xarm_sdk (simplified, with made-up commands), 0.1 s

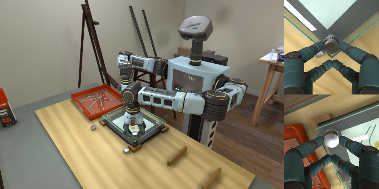R 351 -247 83, 0 0 -100, 32 95 0, 22, tips 18 -19 131, 19 19 131, -19 5 126, -19 -6 127. L 506 11 83, 1 0 -100, -73 69 0, 22, tips 18 19 131, 19 -19 131, -19 -4 127, -19 8 127. Base. Camera 871 495 613, -58 -67 -47, -75 66 -2
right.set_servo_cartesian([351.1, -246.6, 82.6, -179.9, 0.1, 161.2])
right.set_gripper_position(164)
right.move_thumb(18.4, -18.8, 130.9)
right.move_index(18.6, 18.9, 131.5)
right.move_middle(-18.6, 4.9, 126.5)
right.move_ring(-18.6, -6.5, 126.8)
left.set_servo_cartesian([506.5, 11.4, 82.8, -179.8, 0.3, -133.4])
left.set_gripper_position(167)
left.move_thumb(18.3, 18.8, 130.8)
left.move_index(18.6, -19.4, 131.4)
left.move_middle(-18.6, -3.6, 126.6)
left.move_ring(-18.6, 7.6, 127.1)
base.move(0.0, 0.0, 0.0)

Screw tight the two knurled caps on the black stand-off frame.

right.set_servo_cartesian([351.3, -244.8, 82.9, -179.9, 0.0, 164.7])
right.set_gripper_position(177)
right.move_thumb(18.4, -20.8, 130.9)
right.move_index(18.6, 21.0, 131.5)
right.move_middle(-18.6, 6.9, 126.5)
right.move_ring(-18.6, -8.4, 126.8)
left.set_servo_cartesian([506.0, 11.9, 83.3, -180.2, -0.1, -130.4])
left.set_gripper_position(180)
left.move_thumb(18.3, 20.8, 130.8)
left.move_index(18.6, -21.4, 131.4)
left.move_middle(-18.6, -5.6, 126.6)
left.move_ring(-18.6, 9.6, 127.1)
